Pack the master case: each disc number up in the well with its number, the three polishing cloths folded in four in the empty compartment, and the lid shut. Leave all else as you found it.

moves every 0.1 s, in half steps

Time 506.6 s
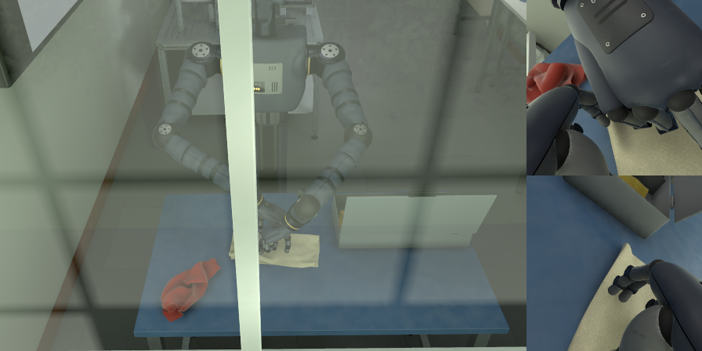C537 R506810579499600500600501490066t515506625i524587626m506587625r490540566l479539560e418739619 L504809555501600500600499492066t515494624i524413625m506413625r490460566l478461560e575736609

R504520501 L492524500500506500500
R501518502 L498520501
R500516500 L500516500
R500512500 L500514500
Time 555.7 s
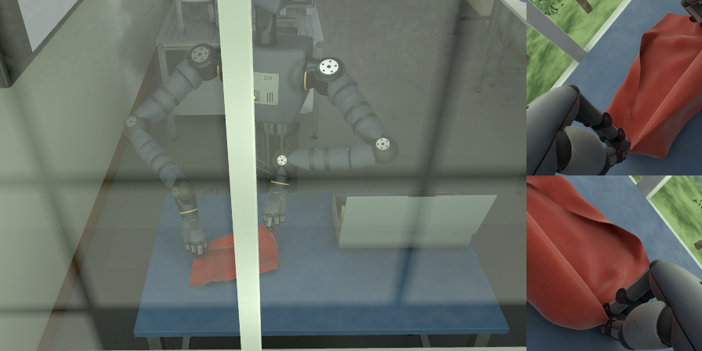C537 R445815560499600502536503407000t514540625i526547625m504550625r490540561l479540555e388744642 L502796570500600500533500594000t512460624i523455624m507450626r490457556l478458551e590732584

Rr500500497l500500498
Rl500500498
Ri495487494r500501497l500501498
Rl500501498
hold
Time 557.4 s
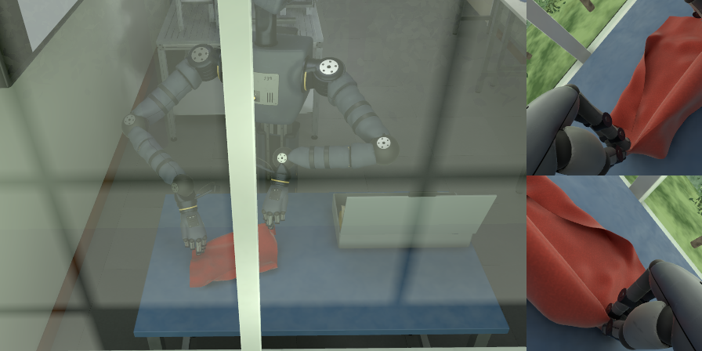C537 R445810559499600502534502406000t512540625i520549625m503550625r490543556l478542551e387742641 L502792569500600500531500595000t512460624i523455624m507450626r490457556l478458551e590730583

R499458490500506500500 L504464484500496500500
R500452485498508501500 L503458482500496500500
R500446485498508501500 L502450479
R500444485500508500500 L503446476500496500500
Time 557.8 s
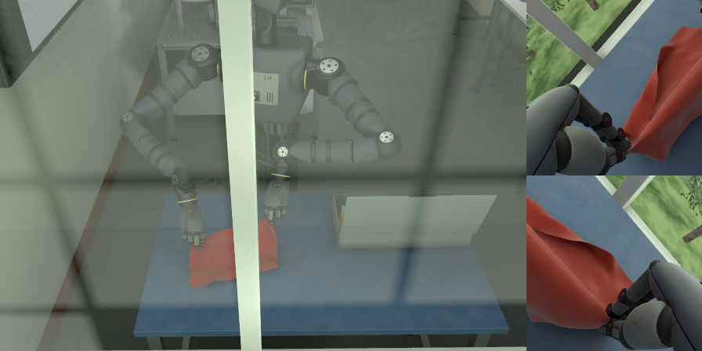C537 R445802557500600501529501404000t512540625i520549625m503550625r490543556l478542551e386738640 L503785565500600500529500596000t512460624i523455624m507450626r490457556l478458551e591725582

R499440482500510500500 L503444476
R499442482499510498500 L503444474500496500500
R499442482498508499500 L503446474e498466492
R499444482500508500500 L502446472499498498500
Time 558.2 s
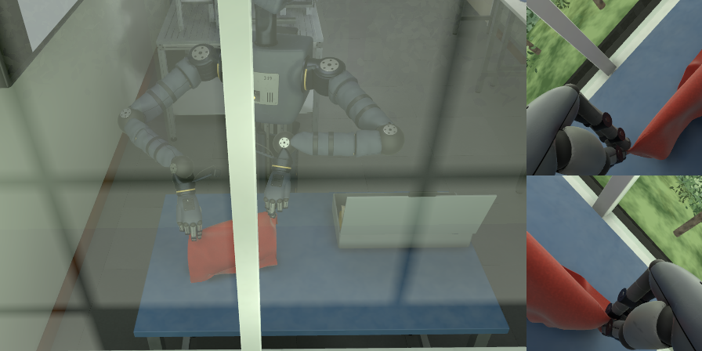C537 R445788553500600500522500402000t512540625i520549625m503550625r490543556l478542551e385734637 L504771559500600500526500597000t512460624i523455624m507450626r490457556l478458551e592719581

R500442479500508500500e504470478 L502446472499498498500
R499444477500508500500 L502448472500498500500
R500446479500508500500 L502448472500498500500
R500446479500508500500 L504448472500498500500
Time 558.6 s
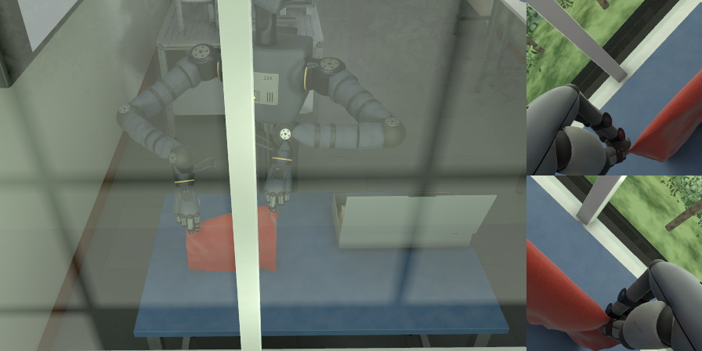C537 R445777549500600500516500401000t512540625i520549625m503550625r490543556l478542551e386729633 L504761554500600500525500597000t512460624i523455624m507450626r490457556l478458551e592713580

R498448480500508500500 L503452474
R499456484500508500500 L501460477500498500500
R498468488 L501468483
R499476490500502500500 L500476487
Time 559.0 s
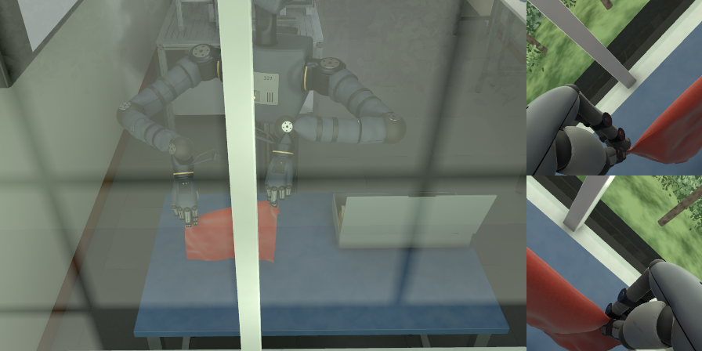C537 R445766545500600500511500401000t513540625i520549625m503550625r490543556l478542551e388725630 L505751548500600500523500597000t512460624i523455624m507450626r490457556l478458551e591709579

R500484494500502500500 L500486494
hold
hold
L500500500
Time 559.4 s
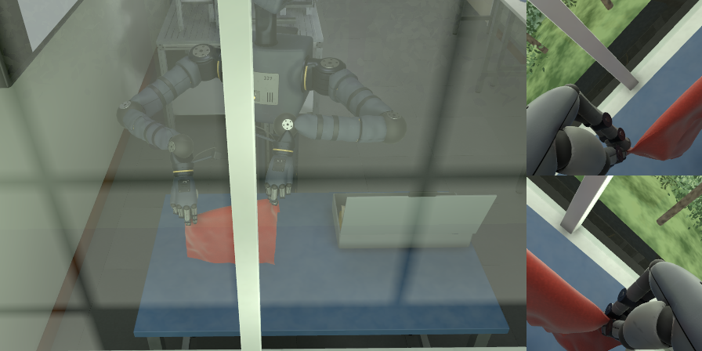C537 R445764544500600500510500400000t513540625i520549625m503550625r490543556l478542551e388724629 L505749547500600500523500597000t512460624i523455624m507450626r490457556l478458551e591709579

hold
hold
R498500501
hold
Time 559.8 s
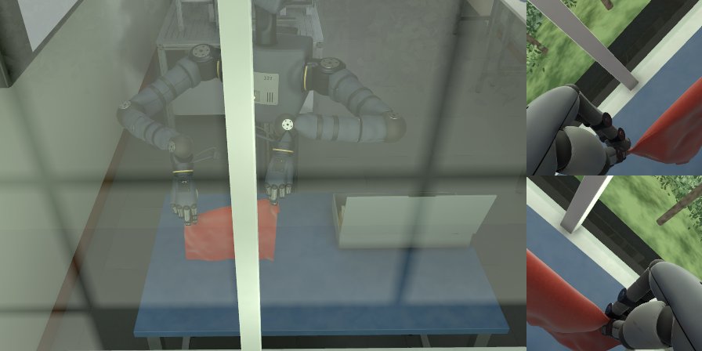C537 R444764544500600500510500400000t513540625i520549625m503550625r490543556l478542551e388724629 L505749547500600500523500597000t512460624i523455624m507450626r490457556l478458551e591709579

R498500501
hold
hold
hold
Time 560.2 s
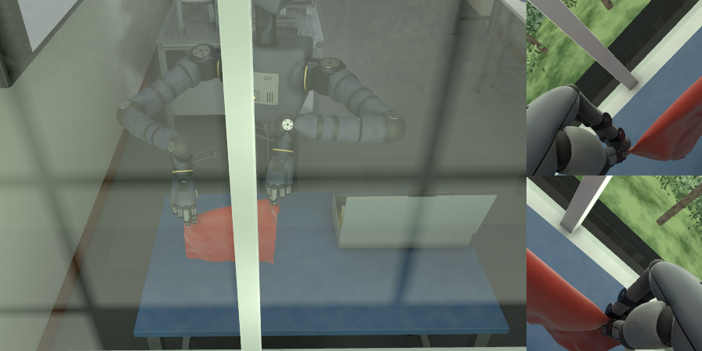C537 R444764544500600500510500400000t513540625i520549625m503550625r490543556l478542551e388724629 L505749547500600500523500597000t512460624i523455624m507450626r490457556l478458551e591709579

hold
hold
hold
hold
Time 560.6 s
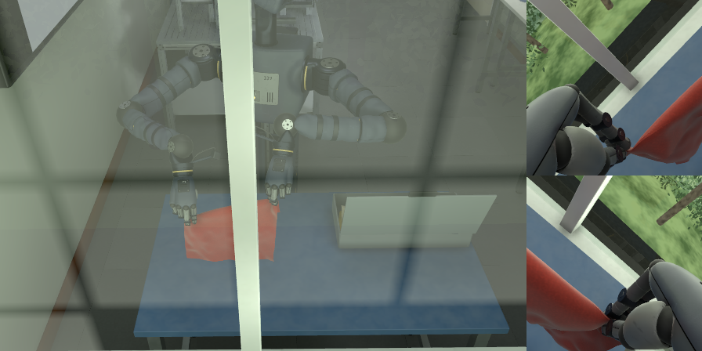C537 R444764544500600500510500400000t513540625i520549625m503550625r490543556l478542551e388724629 L505749547500600500523500597000t512460624i523455624m507450626r490457556l478458551e591709579

hold
hold
hold
hold
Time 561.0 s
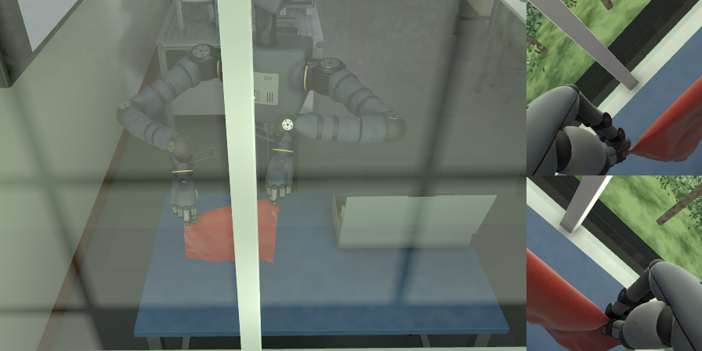C537 R444764544500600500510500400000t513540625i520549625m503550625r490543556l478542551e388724629 L505749547500600500523500597000t512460624i523455624m507450626r490457556l478458551e591709579

hold
hold
R501502477 L501504477
R501506454 L500510452
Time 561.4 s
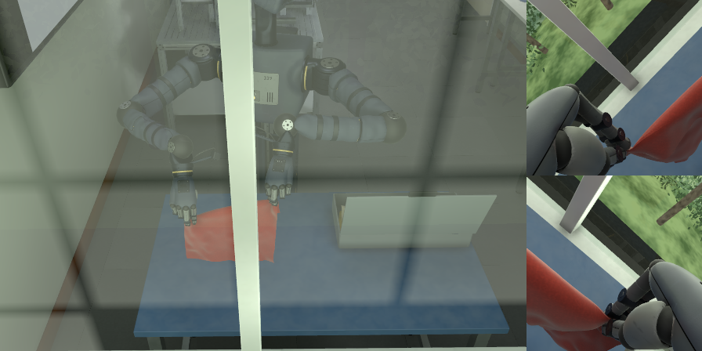C537 R444765542500600500510500400000t513540625i520549625m503550625r490543556l478542551e389724628 L505749545500600500523500597000t512460624i523455624m507450626r490457556l478458551e591709579

R502512443 L501518441e495502497
R500520452 L501524454e495502497
R501530502e499510504 L500536506
R500538554e471516534 L499548561
